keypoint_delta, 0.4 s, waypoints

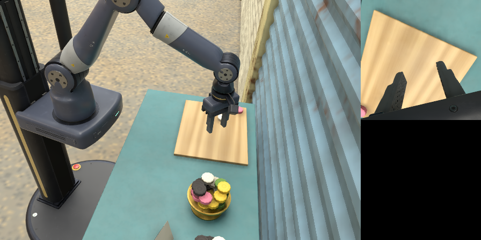R 156 663 741, 0 100 0, -84 0 -54, 48. Base. Camera 792, 3 65 75, 100 -5 0

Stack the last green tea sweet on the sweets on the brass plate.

R537548630499499503500499500 B500500500
